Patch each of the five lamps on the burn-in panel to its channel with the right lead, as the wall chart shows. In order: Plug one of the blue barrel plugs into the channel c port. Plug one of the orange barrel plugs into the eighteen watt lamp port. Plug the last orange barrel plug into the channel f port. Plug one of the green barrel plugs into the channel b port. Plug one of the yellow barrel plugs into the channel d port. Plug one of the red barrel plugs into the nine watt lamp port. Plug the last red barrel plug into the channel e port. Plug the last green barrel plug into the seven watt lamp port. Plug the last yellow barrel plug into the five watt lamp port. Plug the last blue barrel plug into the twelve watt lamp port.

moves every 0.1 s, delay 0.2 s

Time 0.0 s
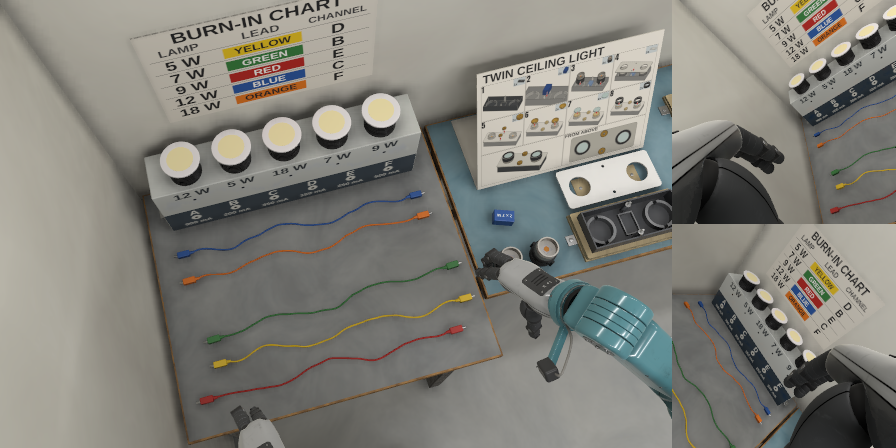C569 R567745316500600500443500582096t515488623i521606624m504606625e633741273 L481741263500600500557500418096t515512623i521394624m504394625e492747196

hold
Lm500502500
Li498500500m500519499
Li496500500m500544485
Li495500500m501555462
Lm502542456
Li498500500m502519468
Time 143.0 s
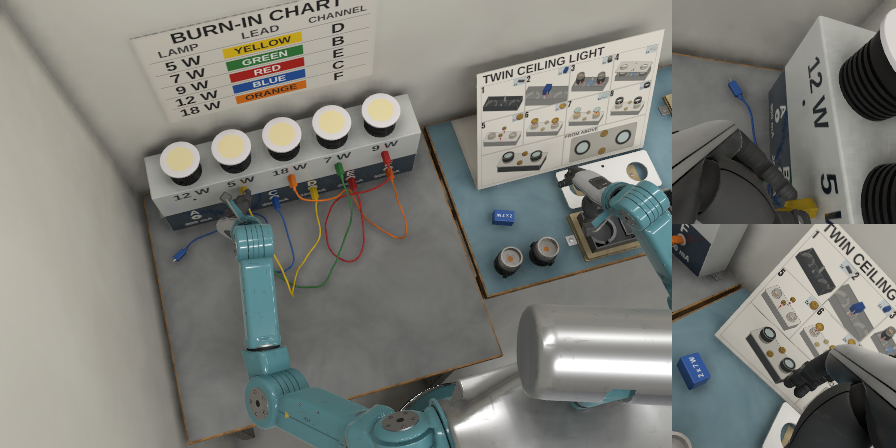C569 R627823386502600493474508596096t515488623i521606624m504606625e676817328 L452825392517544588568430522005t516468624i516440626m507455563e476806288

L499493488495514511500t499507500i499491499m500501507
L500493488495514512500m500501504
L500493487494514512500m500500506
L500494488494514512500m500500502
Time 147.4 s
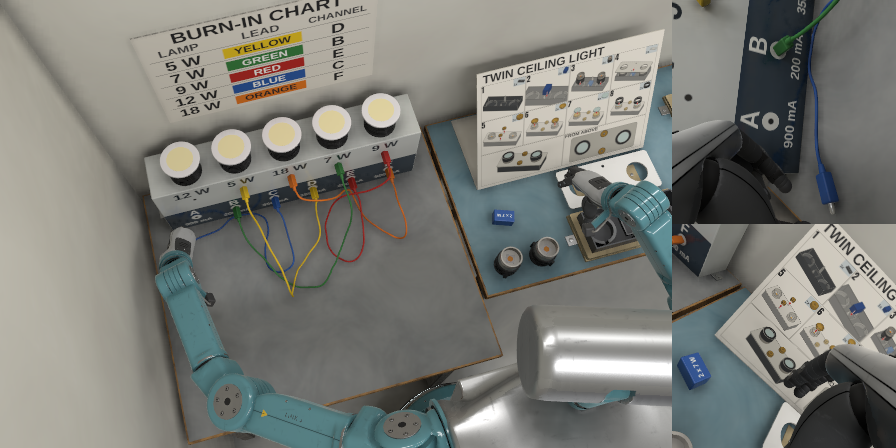C569 R627823386502600493474508596096t515488623i521606624m504606625e676817328 L411850372448585511478500402018t515477624i515430625m506457574e463789284

L499507501
L498514502
L499516502
L500514501
L500512501
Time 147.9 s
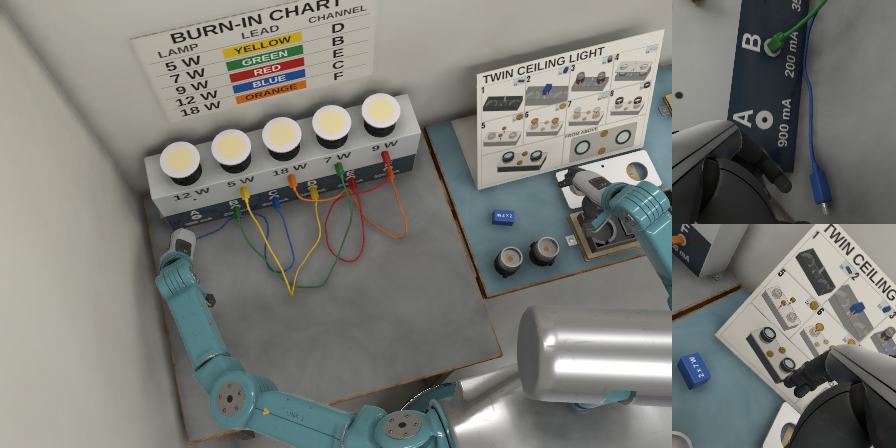C569 R627823386502600493474508596096t515488623i521606624m504606625e676817328 L410853372448585511478500402018t515477624i515430625m506457574e464790286

L500509500
L501505498
L501502494
L501500493
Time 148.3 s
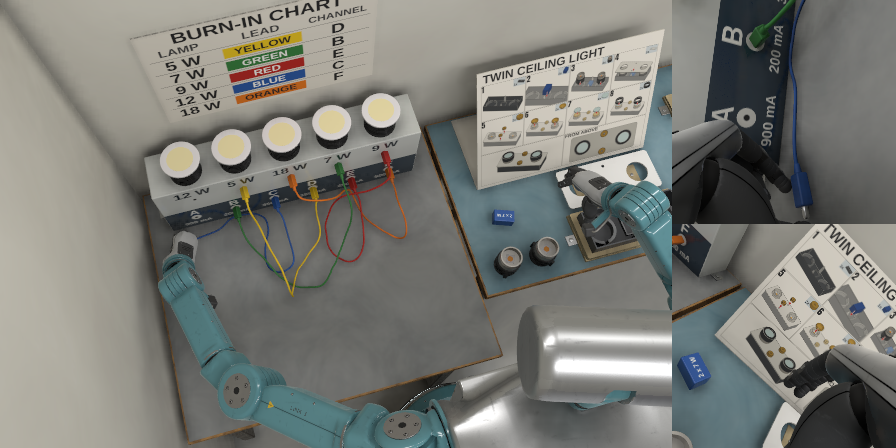C569 R627823386502600493474508596096t515488623i521606624m504606625e676817328 L410858372448585511478500402018t515477624i515430625m506457574e466793289

L502500494
L502500496t500499500
Lt501493499i501507499m500500499
Lt501488498i502512498m500500497
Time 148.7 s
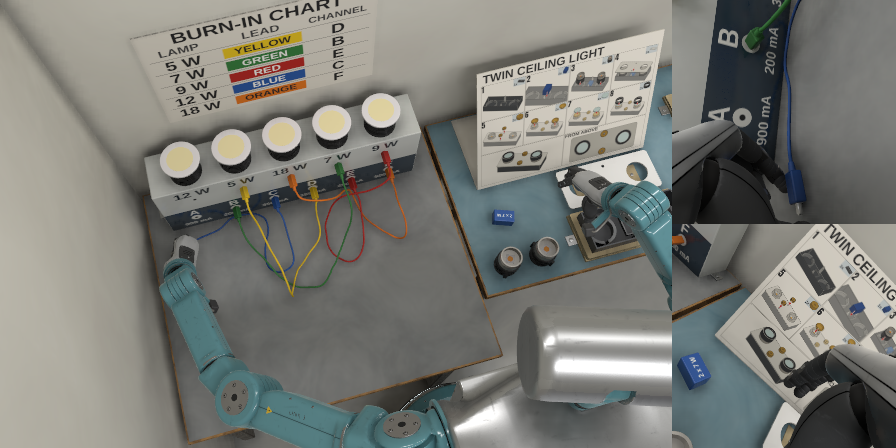C569 R627823386502600493474508596096t515488623i521606624m504606625e676817328 L411858370448585511478500402018t515477624i515430625m506457574e465793285

Lt500499500i500501500m500499500
Lt500505501i500495501m500500501
Li499492501m500500502
L499497501500495499500i499495501
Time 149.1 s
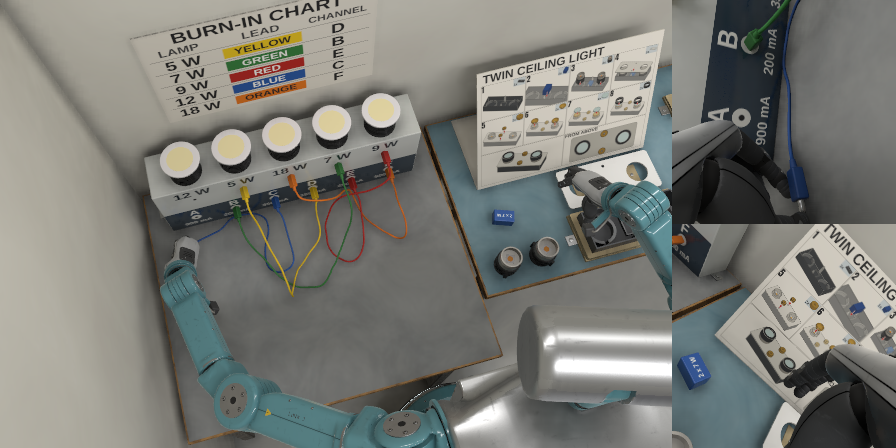C569 R627823386502600493474508596096t515488623i521606624m504606625e676817328 L411858369448585511478500402007t516469623i516437624m506457572e465793284

L499493501501487498500i499496501
L500489501501483498500i500499500
L500487501501481497500i500501500
L500487502501480497500
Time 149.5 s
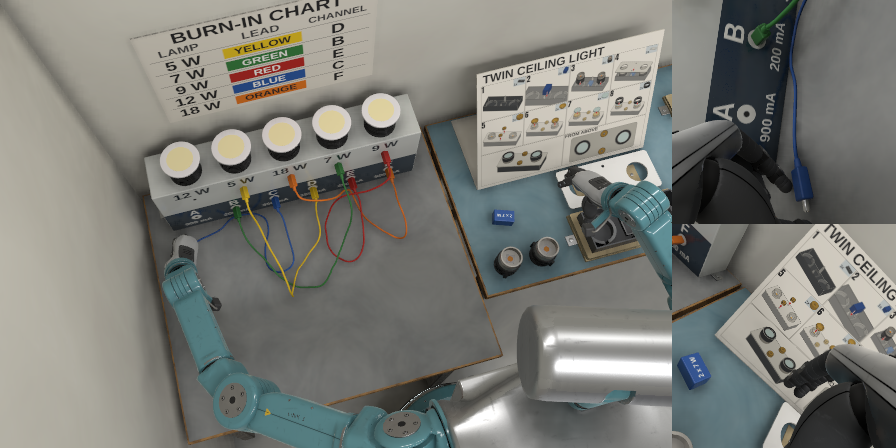C569 R627823386502600493474508596096t515488623i521606624m504606625e676817328 L411857370449586507487500401018t515476624i515429626m506457574e464792284

L500487503502480497500e500498505
L500487503502481498500
L501487503501481498500
L503489504501481497500
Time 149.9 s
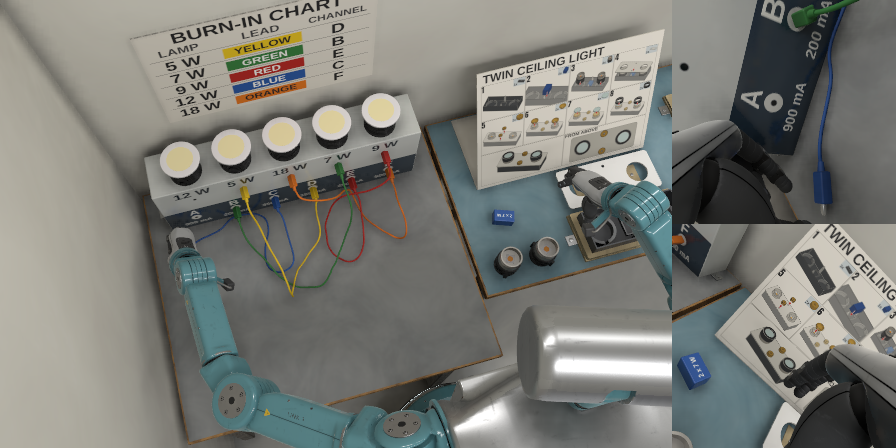C569 R627823386502600493474508596096t515488623i521606624m504606625e676817328 L411852370452588494515502401018t515476624i515430626m506457574e464792284

L503489505501481497500
L503489505501481497500
L505490506501481497500
L506491507501481497500
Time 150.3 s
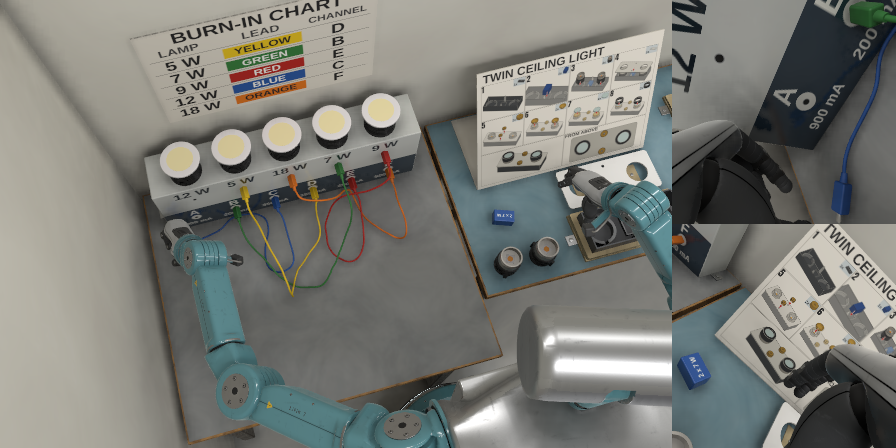C569 R627823386502600493474508596096t515488623i521606624m504606625e676817328 L412847371459590483542502409018t515476624i515430626m506457574e466791290

L506492507501481498500
L504498506501481498500
L502505504501481498500
L501513502500485498500
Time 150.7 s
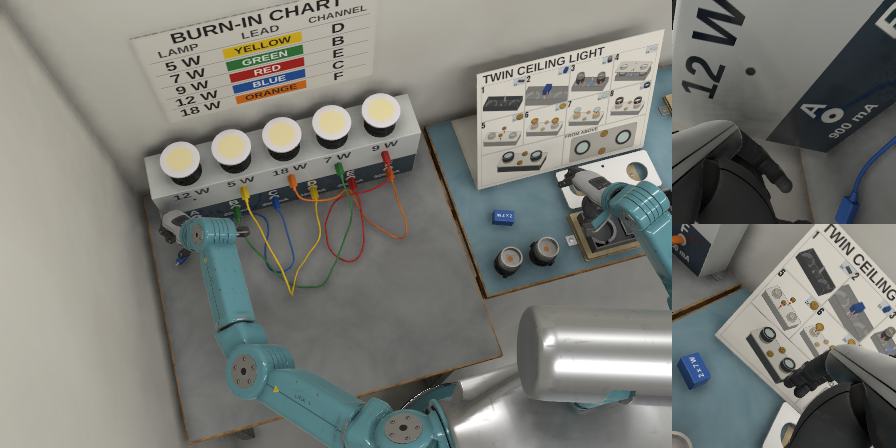C569 R627823386502600493474508596096t515488623i521606624m504606625e676817328 L415843373469592475566502425018t515476624i515430626m506457574e470790299

L501520500500492499500
L500518499
hold
L500502500500500500500
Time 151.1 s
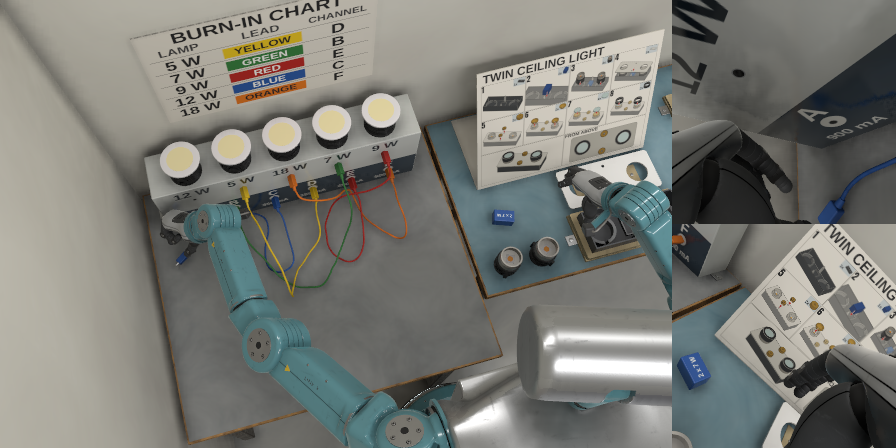C569 R627823386502600493474508596096t515488623i521606624m504606625e676817328 L416848374478593470580500440018t515476624i515430626m506457574e477789309

hold
hold
L500501500
L501507500500501500500
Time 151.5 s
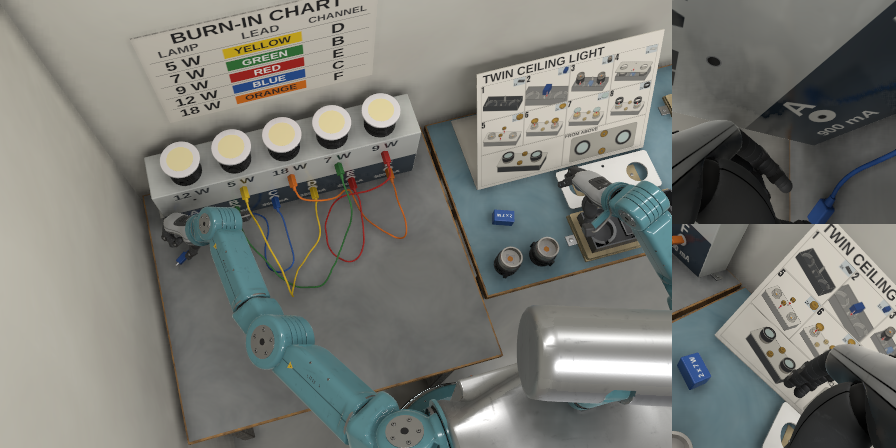C569 R627823386502600493474508596096t515488623i521606624m504606625e676817328 L416850374478593470581500441018t515476624i515430626m506457574e478789310

L501514499500503500500
L501517498
L500515498
L500512500500501500500
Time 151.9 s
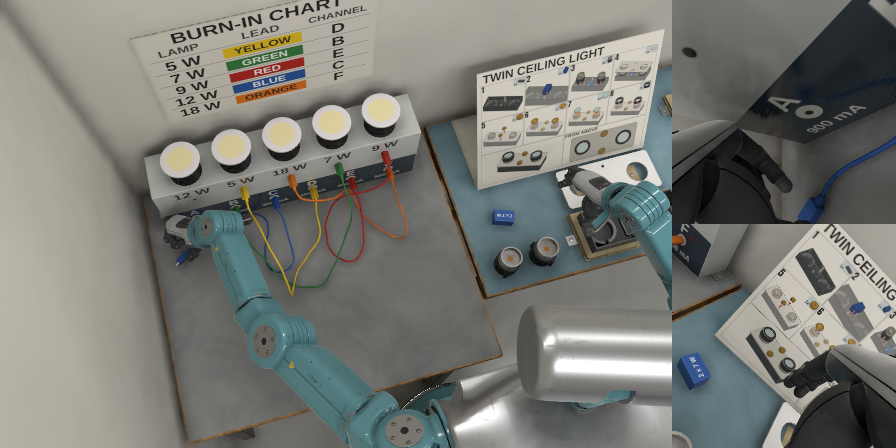C569 R627823386502600493474508596096t515488623i521606624m504606625e676817328 L416854373477593470579500439018t515476624i515430626m506457574e478790310

L500509501
L500505500
hold
hold
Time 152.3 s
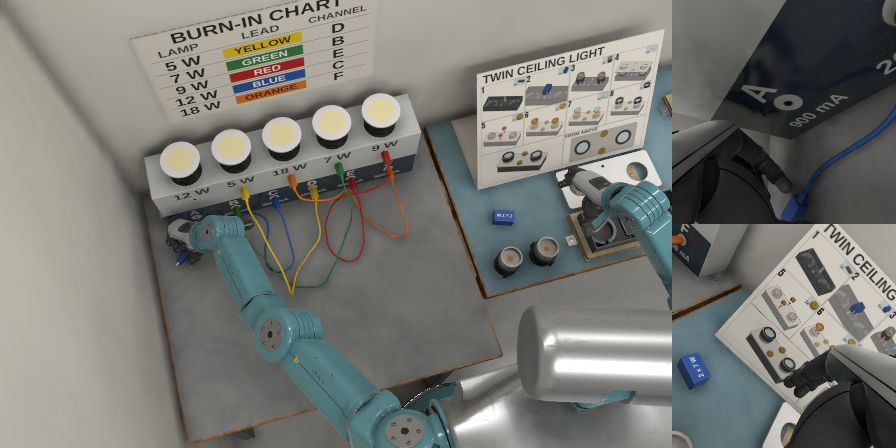C569 R627823386502600493474508596096t515488623i521606624m504606625e676817328 L416858373477593470579500438017t515476624i515430625m506457574e481790313

L500504499t500498500i500503500
Lt500495500i500506500
L500505499
Lt501495500i501507500
Lt501495500i501508499
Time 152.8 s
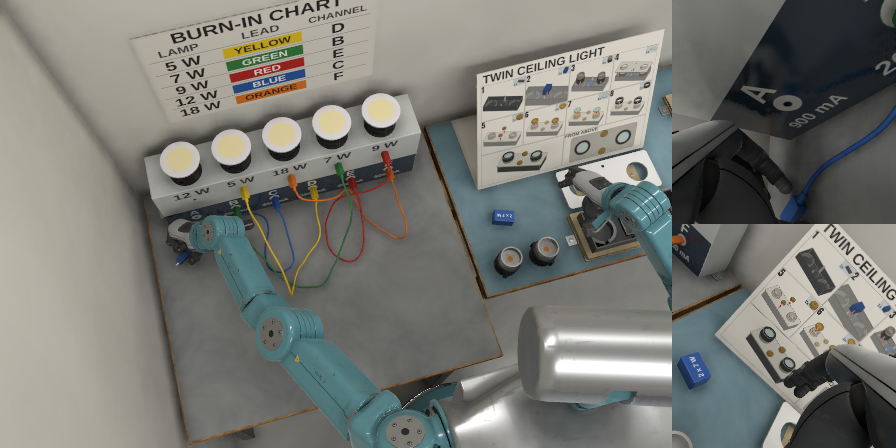C569 R627823386502600493474508596096t515488623i521606624m504606625e676817328 L416858373476593470578500438017t514476624i514431626m506457574e482790313

Li501509499
L501505498t500496500i501509499
Lt500495500i501508499
Lt500495500i501509499
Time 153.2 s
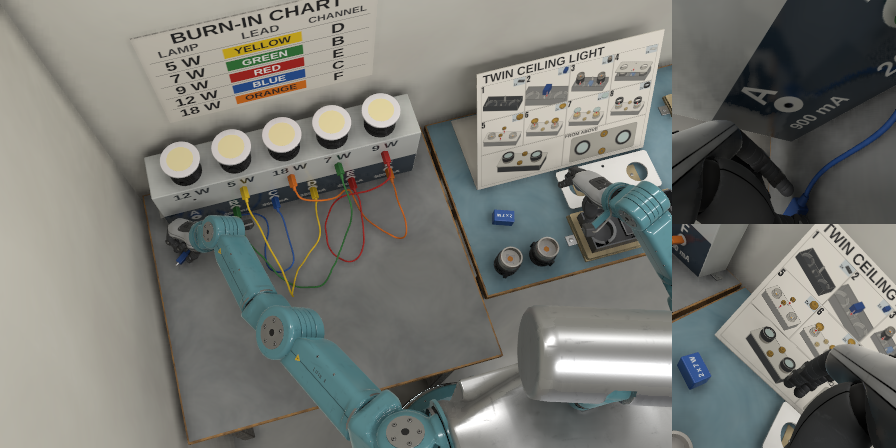C569 R627823386502600493474508596096t515488623i521606624m504606625e676817328 L416858374476593471578501438010t515470625i515434626m506457574e482789314

Lt500495500i501509499
Lt500495500i501510499
L502504497t500495500i501511499
L502495497499501499500t501495498i502511497
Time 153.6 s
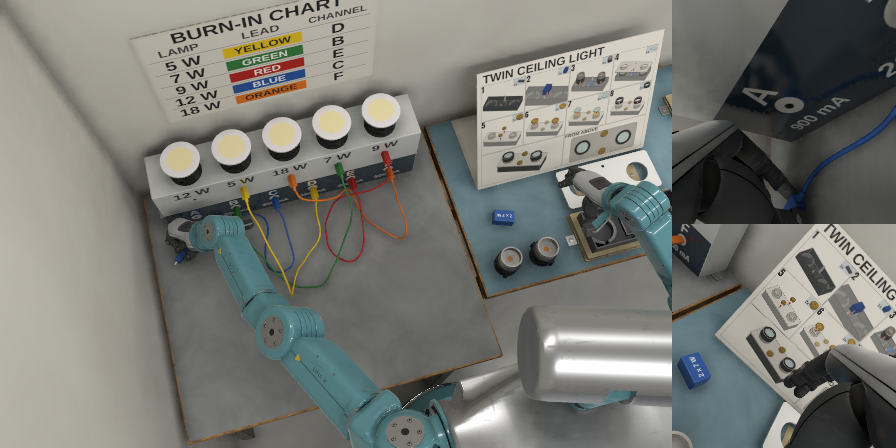C569 R627823386502600493474508596096t515488623i521606624m504606625e676817328 L416858374476593471578501438003t515465625i515437627m506457574e482789314

L502485496497504499500t502486494i504521492m500500498
L503477494495510500500t503476489i505525488m500500497
L505477492493515501500t502482493i502516493m500500497
L507479489492517501500t503480493i503517493m500500497
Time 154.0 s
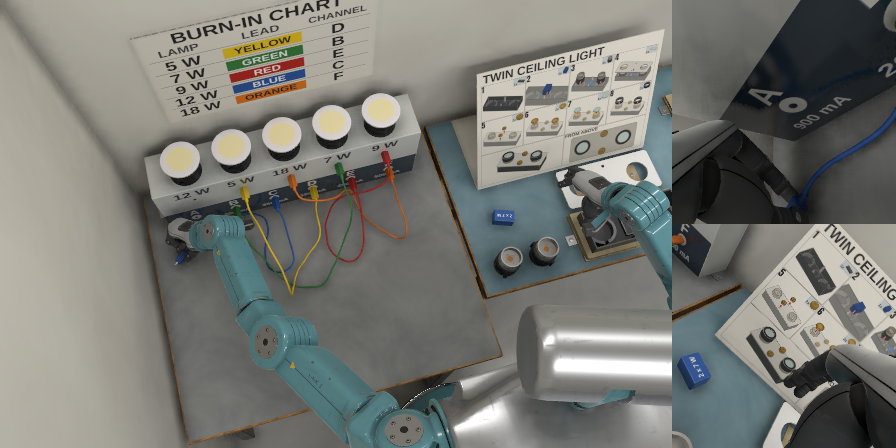C569 R627823386502600493474508596096t515488623i521606624m504606625e676817328 L416855373475592470577500436001t515465625i516442627m506457574e478791308

L508480487492517501500t503479492i504521492m500500497e479496469
L509481485492518501500t503477491i504524490m500500497
L510483483491518501500t503475489i503526488m500500497
L510484483491517501500t504474489i501527487m500500497
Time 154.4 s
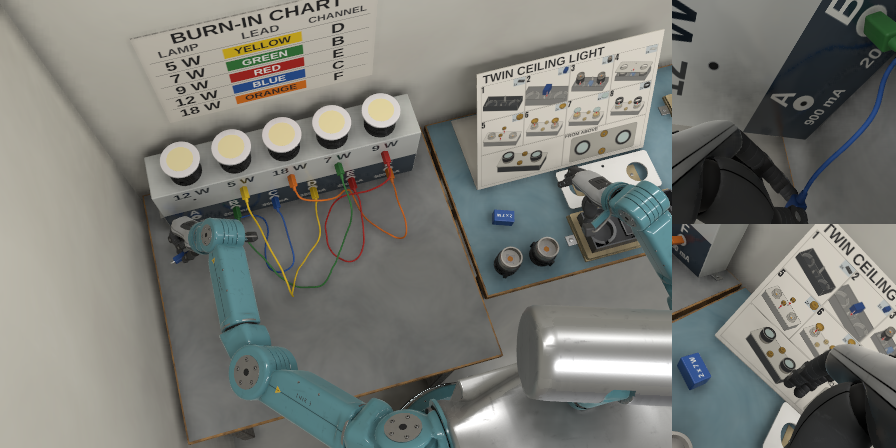C569 R627823386502600493474508596096t515488623i521606624m504606625e676817328 L418845369466588467560494420000t515464624i517441626m506456570e469792295

L510484483492517501500t507475489m500500497
L510484483492517501500m500500497
L509484482491517501500
L509484482491517501500
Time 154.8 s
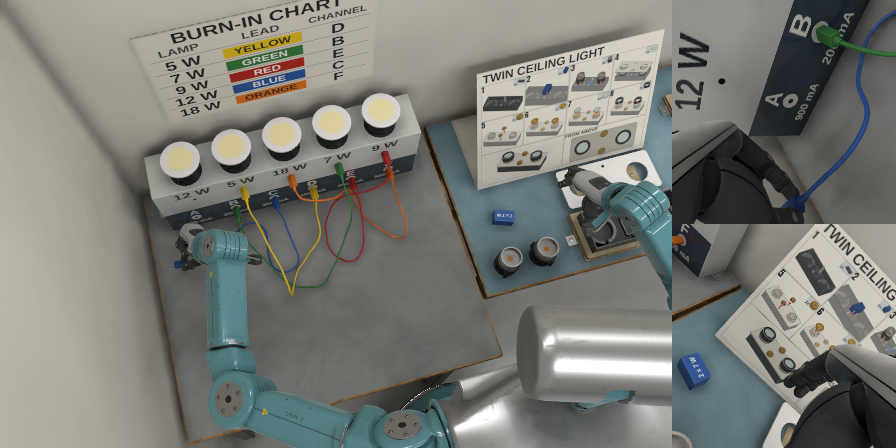C569 R627823386502600493474508596096t515488623i521606624m504606625e676817328 L422838362455583468537485409000t512463624i518441626m506456566e462789283

L510484482492518500500t508475490m500499498
L510484482492518500500
L510484483492517501500
L510484483492517501500
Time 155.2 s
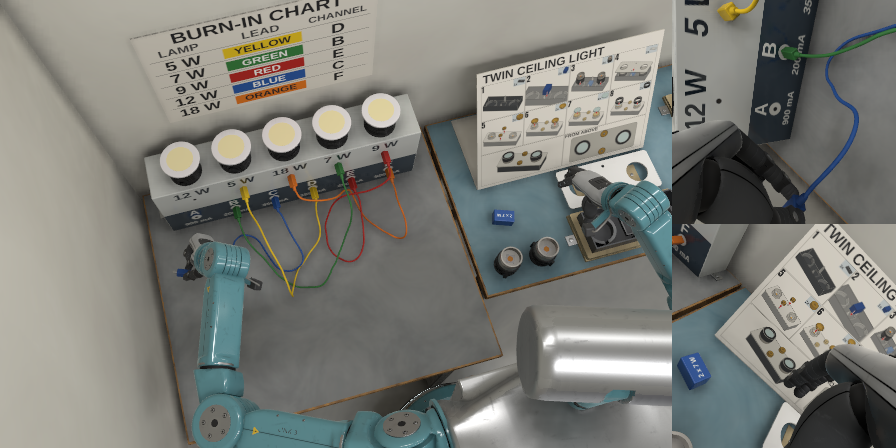C569 R627823386502600493474508596096t515488623i521606624m504606625e676817328 L426831354445578471513474404000t513463624i517441626m506456564e457783273

L510484483492517501500t507474489
L510483484492517501500
L511484487491517501500
L511487498491517501500
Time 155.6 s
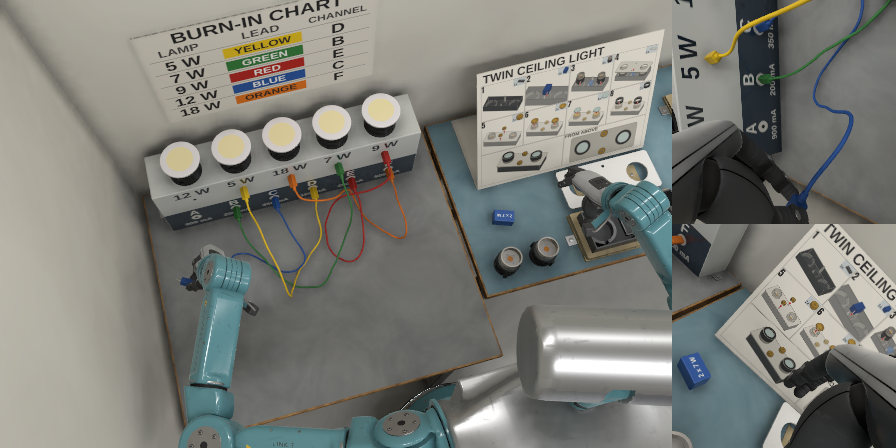C569 R627823386502600493474508596096t515488623i521606624m504606625e676817328 L430824347436574478489463408000t516464624i517442626m506455562e454775265

L510492510492517501500
L506499519492517501500t503476490i503523490
L503505523492517501500t502483494i501516494m500499500
L501507524492517502500t501485495i501513496
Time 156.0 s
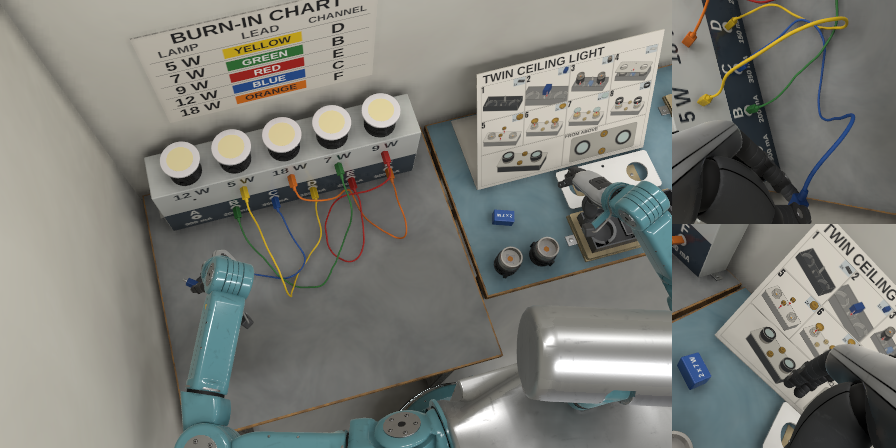C569 R627823386502600493474508596096t515488623i521606624m504606625e676817328 L434818346430570486468452419001t518464624i517442626m506455562e454772263

L500508523492518502500t501482494i503516495
L499508523492518502500t501480493i503519493
L499507523492517502500t501479492i504523491
L499507523492517502500t501477490i505526489
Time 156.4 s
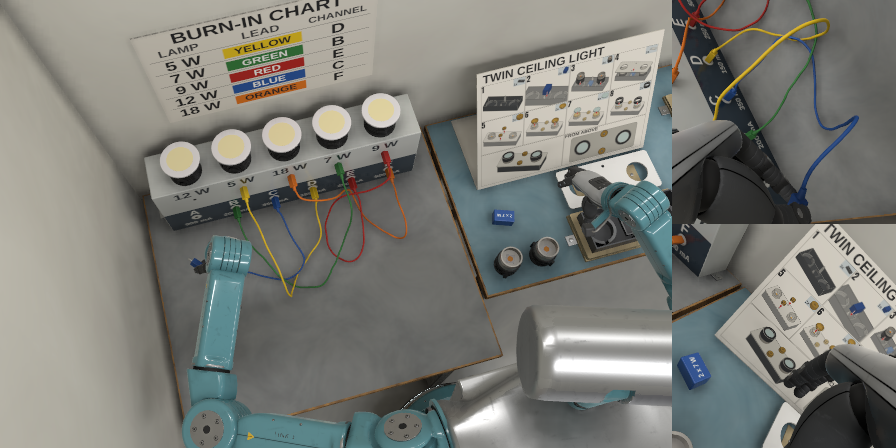C569 R627823386502600493474508596096t515488623i521606624m504606625e676817328 L435821356426567497450442436001t518463624i515440627m506455562e456777274

L498506523492518501500t501475488i505528487
L497505523493518501500
L497505524493517502500t501475489
L496504524493515502500
